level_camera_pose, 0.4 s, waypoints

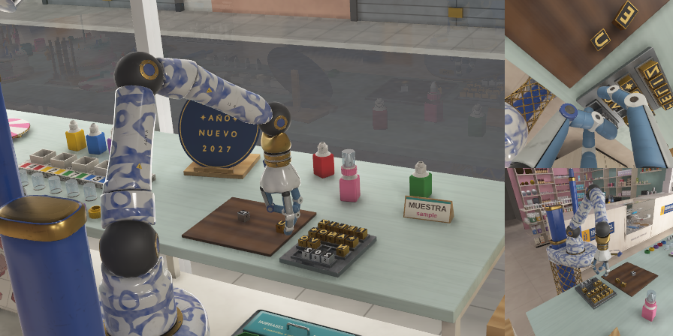R -2 869 1702, 1 100 -4, 97 -2 -25, 36, tips 0 28 103, 20 12 147, -23 13 147. Base. Camera 938, -3 39 92, 100 9 0
R499717676501600496597498475036t500500500i500500500m500500500 B500500500

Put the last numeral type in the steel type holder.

R480718704501600500588499547036t500500499m499500500
